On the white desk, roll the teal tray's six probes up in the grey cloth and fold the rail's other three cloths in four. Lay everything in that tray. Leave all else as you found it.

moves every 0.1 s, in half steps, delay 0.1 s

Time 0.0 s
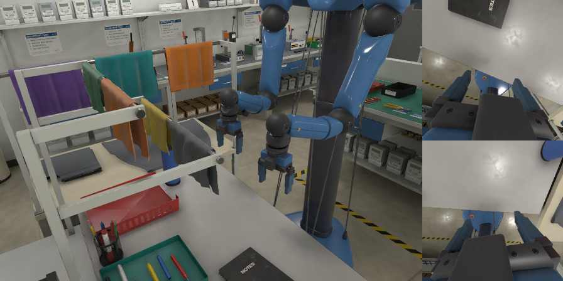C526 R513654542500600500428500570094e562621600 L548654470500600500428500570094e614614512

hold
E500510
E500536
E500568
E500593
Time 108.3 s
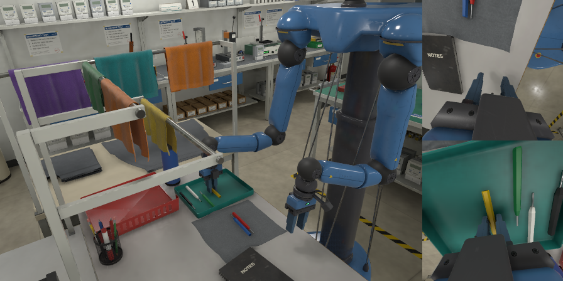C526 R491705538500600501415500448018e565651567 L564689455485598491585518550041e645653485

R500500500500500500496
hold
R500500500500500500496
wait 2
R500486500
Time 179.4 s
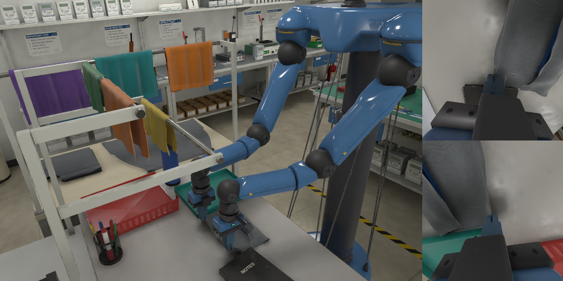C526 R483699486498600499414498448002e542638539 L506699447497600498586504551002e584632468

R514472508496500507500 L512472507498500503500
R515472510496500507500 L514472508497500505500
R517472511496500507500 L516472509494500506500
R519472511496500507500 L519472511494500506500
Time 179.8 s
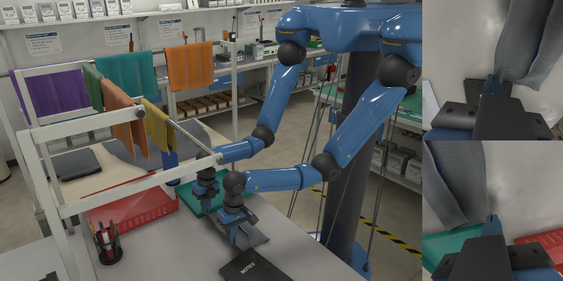C526 R486693488492600496415491449002e548642544 L509692448493600496585508551002e590636470

R521474512496500507500 L521474512496500507500
R521476512496500507500 L521476512496500507500
R520480513497500505500 L523480513496500507500
R520484513497500505500 L523484513496500507500
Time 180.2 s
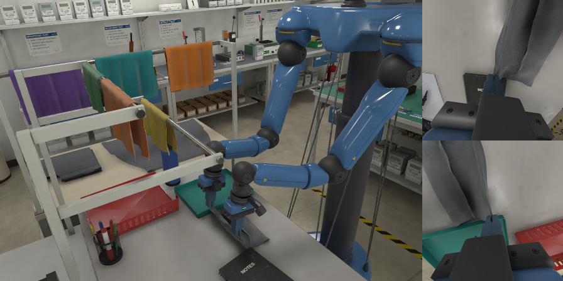C526 R490687490487599492415485449002e554645548 L513687451487599492585515551002e596641473

R522488514496500507500 L524488515495500504500
R524490515496500507500 L524490515495500504500
R527492517496500507500 L526492515496500507500
R528492516496500507500 L528492516496500507500
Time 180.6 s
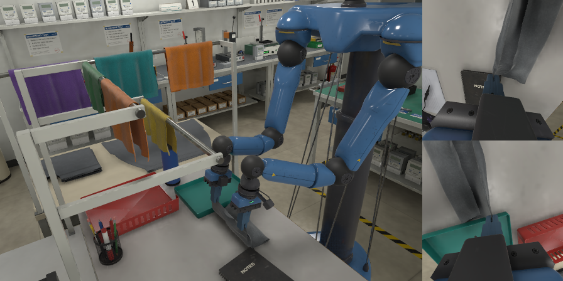C526 R495684493482598490416479450002e560648553 L518684454483598489584520550002e604645476

R528494516496500507500 L530494516496502507500
R529494518496500507500 L529494518496502507500
R529496518496500507500 L527496517496500507500
R527498517496500507500 L528498516496498507500
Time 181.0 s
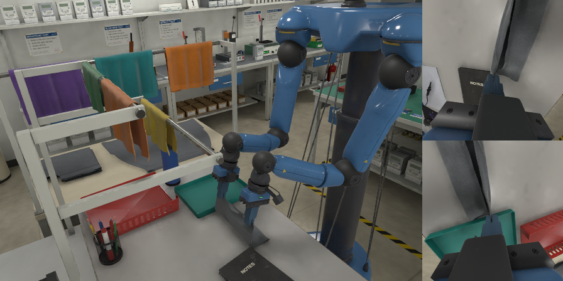C526 R502683497477596487417473450002e567651559 L525683458477596487583526549002e613648478

R526500515496500507500 L528500516494500506500
R526502515496500507500 L525502516494500506500
R525504516496500507500 L524504515496500507500
R524506515496500507500 L524508514496500507500
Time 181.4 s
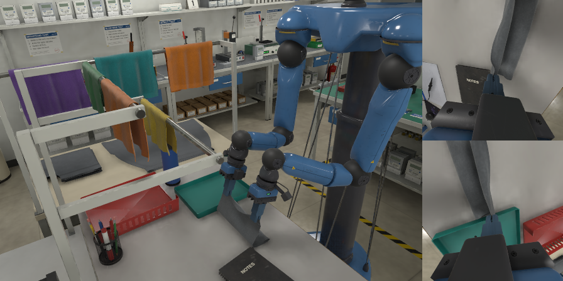C526 R507683501472595484419468451002e574652566 L530683461472595483581533548002e621651481

R524510514496500507500 L524510514497500505500
R523512513496500507500 L523510513497500505500
R520512513496500507500 L520512513496500507500
R518512512494500506500 L520512513496500507500
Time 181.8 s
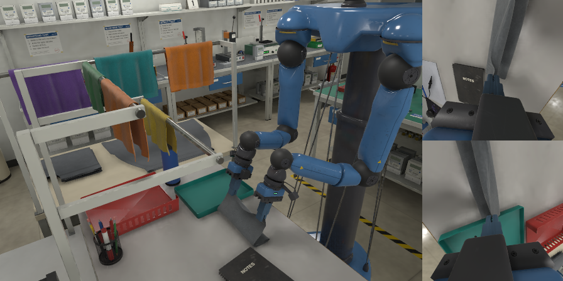C526 R512685504467593481421462452002e580653573 L535685464468593481580538548002e630652482

R517512510494500506500 L519512511496500507500
R517514510496500507500 L517514510496500507500
R515516510496500507500 L516516509496500507500
R516518509497498505500 L514518508497500505500
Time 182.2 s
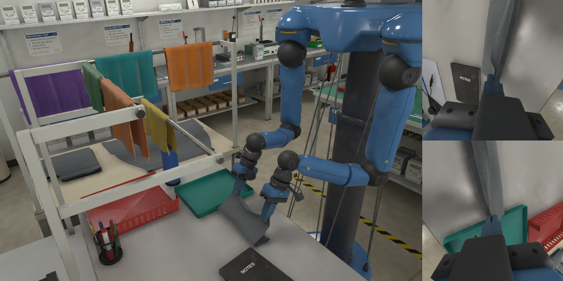C526 R516688506463590478423457454002e586652580 L539688467463590478577543546002e638653483

R514520508497500505500 L512520507497500505500
R511522509496500507500 L512522507497500505500
R510524508496500507500 L512524507497500505500
R509522505497500505500 L509522505494500506500
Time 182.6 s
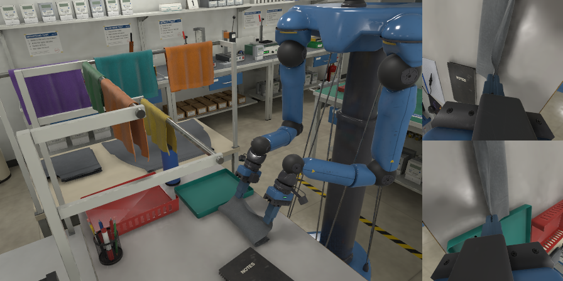C526 R519693508459588475425452455002e590651586 L542693468459588476575547545002e645653483

R505514503 L505514503
hold
hold
hold
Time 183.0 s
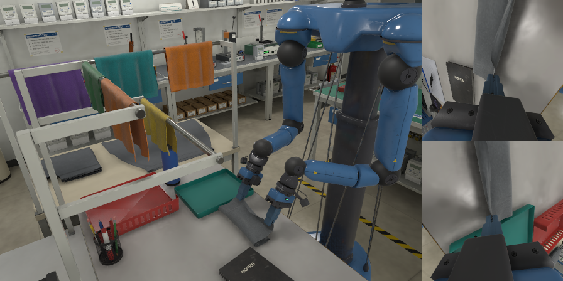C526 R520695508457587475426450455002e591651588 L543695469457587474574550544002e648652483

R502508501498500503500 L503510502501500503500
R503518502495500504500 L505520503499500506500
R505520503494500506500 L505524503497500505500
R502518501496500507500 L501520503497500505500
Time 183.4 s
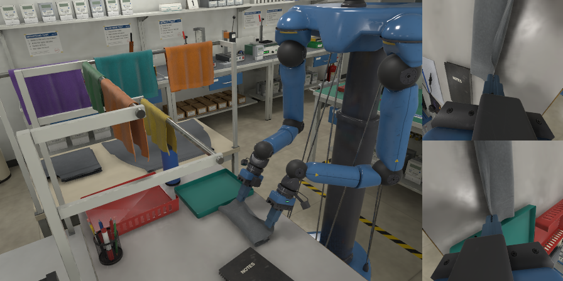C526 R520698508455585473427448456002e592650590 L544698469455585473573552544002e649652483

R500516500 L500516500497500505500
R498516499498500503500 L500516500
R498514499 L498514499498500503500
R498512499498500503500 L497512498
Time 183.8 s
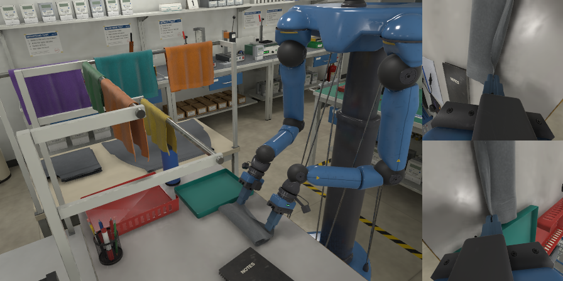C526 R520702508452583471429444457002e593650592 L544702469453584472572555543002e651652483

R497510498 L497510498498500503500
R495508497499500502500 L495506497
L498504499
L498502499
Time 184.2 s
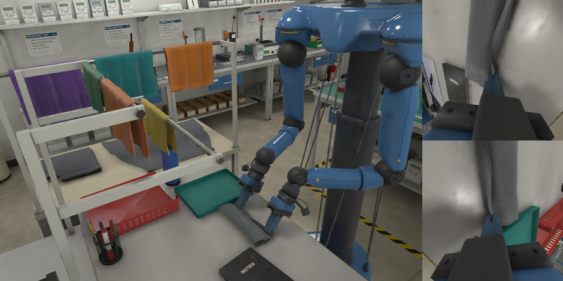C526 R519704508451582471430443458002e593650592 L543704469451582471570557542002e652652483

R500500500
hold
R500500500499500502510 L500498500500500500505
R500498500499500502505
R502498501500500500508 L502496501500500500508
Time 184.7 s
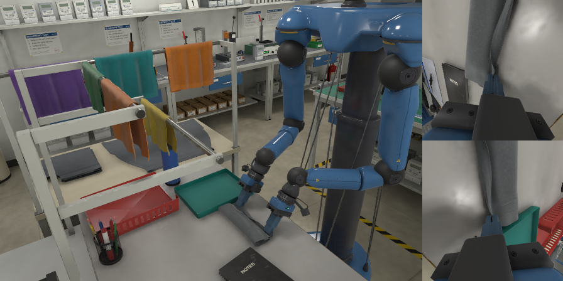C526 R519704508451582470430442458002e593650592 L543704469451582471570557542002e651652483

R502496501
R502496501500500500511 L502498501500500500507
R502498501 L503498502
R503498502501500498500 L503498502
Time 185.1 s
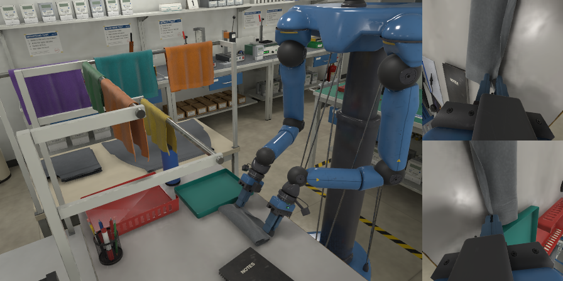C526 R520703508451582471430443458005e593650592 L543704469451582471570557542016e652652483

R507500504504500493500 L507500504503500495500
R510502506507500488500 L512502507507500488500
R515502510508500486500 L516502509509500484500
R518502512508500486500 L517502510510500485500
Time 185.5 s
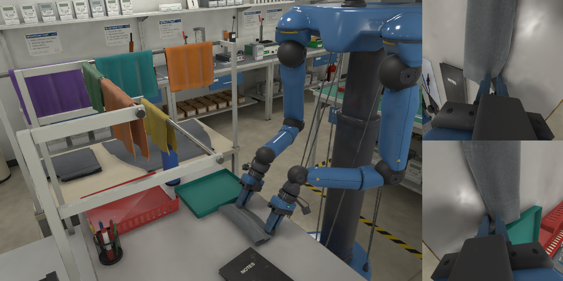C526 R521703509455585473427447456015e592650591 L545704470455585473573553544016e651652483

R521502512509500484500 L519502511510500485500
R521502512509500484500 L520502513509500484500
R517502510510500485500 L517502511508500486500
R512500507510500487500 L512500507508500486500
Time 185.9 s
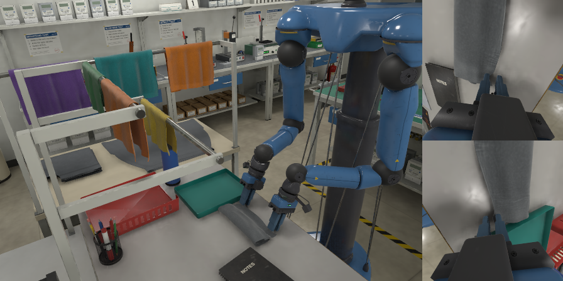C526 R525704512465591478422459453015e592650590 L549704472465591479578541547016e649652483

R507494504507500488500 L507494504508500486500
R505488503507500488503 L505488503507502488503
R503480502507500488500 L503480502506500490500
R503472502506500490505 L503472502506500490505
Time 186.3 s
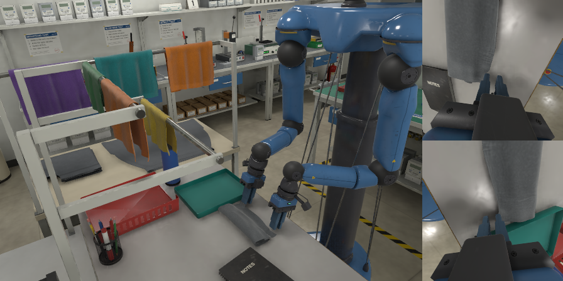C526 R527703513474595484418469451015e590651587 L551703474474595485582530549016e646653483

R503466504506500490500 L503466502506500490500
R502464501506500490500 L503466502506500490500
R502478501 L502478501
L500492500
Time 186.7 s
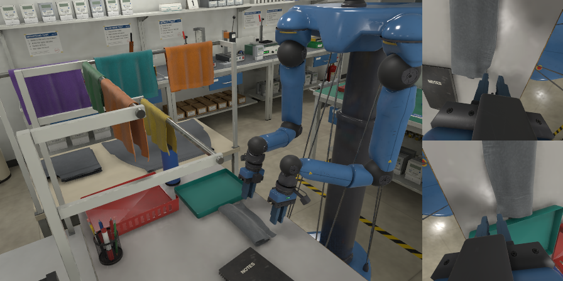C526 R528696513482598488416478450020e587652582 L552696474481598489584522550021e641653483

hold
hold
hold
hold
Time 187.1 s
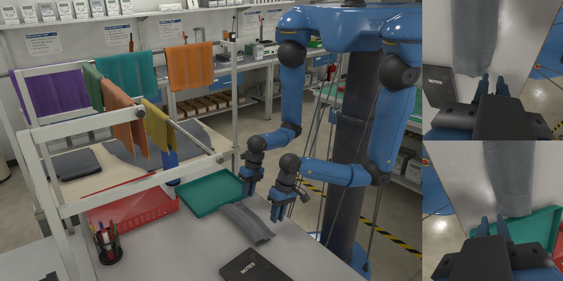C526 R528695513482598489416479450020e587652582 L552695474482598489584521550021e641653483

R495492484504500497507 L503478479498500503503
R491484470505500496515 L503456458497500505505
R492482466504500493500 L502450451496498507500
R492484466504500493522 L501452453495498509507
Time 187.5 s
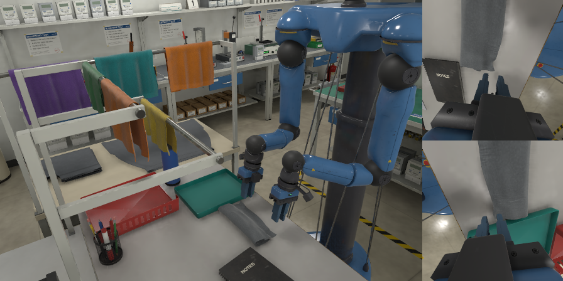C526 R527693509484598491416482449020e584653578 L552689468479597488583524550023e641653483

R491486467504500493500 L499452456495500509500
R492488468504500493519 L495452459496500507500
R492492468503500495500 L491454463494500506500
R492494468503500495506 L488454468493500508504
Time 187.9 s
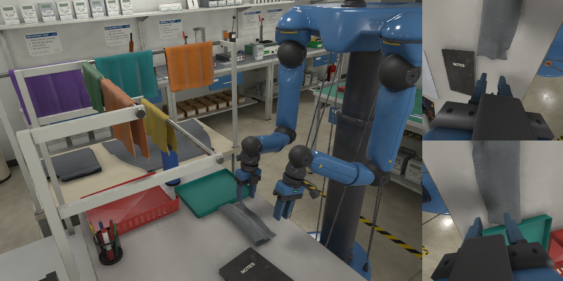C526 R525690502489599494415488449050e577653569 L551678459473595485581531549028e640653483

R492498468503500495500 L487456470495500509500
R492500468503500495507 L483456472495500509500
R493500467503500495500 L482456474495500509500
R493500467503500495506 L482458474494500506505
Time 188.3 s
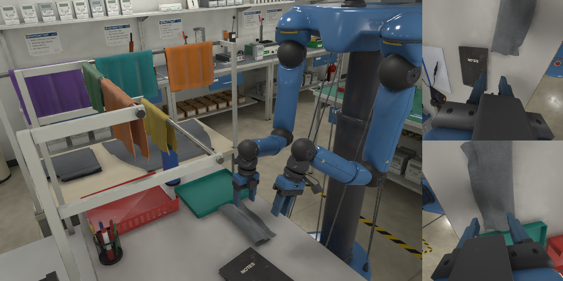C526 R524690495493600496414492449063e572652562 L548669452467593481579538548032e636653482

R492502468503500495500 L481458473494500506500
R491504470502500497507 L477458476495498509500
R493504471502500497500 L477460476495500509500
R494506469503500495506 L476460477495500509504
